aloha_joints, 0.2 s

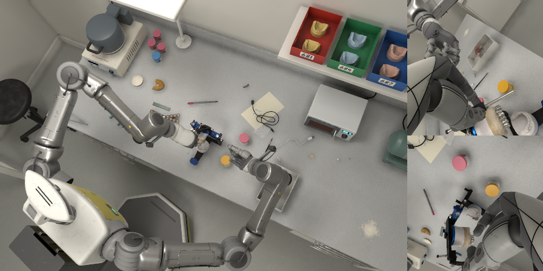R joints 41 57 -17 77 -69 94 -70, 622 -266 270, 0 100 -5, 0 -5 -100, 9, tips 17 33 122, 18 69 124, 7 47 80, -11 44 72. L joints 106 39 -96 120 60 -40 36, 560 -117 244, 33 5 -94, -16 99 0, 0, tips 17 -41 134, 17 -61 135, 7 -49 68, -12 -47 60. Torso joints 751. Base. Camera 359 -541 1599, 17 28 -95, 61 -78 -12
[1.853, 0.689, -1.673, 2.096, 1.042, -0.692, 0.620, 0.00, 0.017, -0.041, 0.134, 0.017, -0.061, 0.135, 0.007, -0.049, 0.068, -0.012, -0.047, 0.060, 0.714, 1.001, -0.290, 1.339, -1.203, 1.638, -1.227, 0.09, 0.017, 0.033, 0.122, 0.018, 0.069, 0.124, 0.007, 0.047, 0.080, -0.011, 0.044, 0.072, 0.751, 0.000, 0.000, 0.000]

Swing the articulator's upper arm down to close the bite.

[1.804, 0.663, -1.678, 2.166, 0.820, -0.802, 0.733, 0.00, 0.018, -0.056, 0.128, 0.020, -0.045, 0.128, 0.007, -0.049, 0.068, -0.012, -0.047, 0.060, 0.714, 1.001, -0.289, 1.339, -1.203, 1.638, -1.227, 0.09, 0.016, 0.033, 0.122, 0.018, 0.069, 0.124, 0.007, 0.048, 0.080, -0.011, 0.044, 0.071, 0.750, 0.000, 0.000, 0.000]
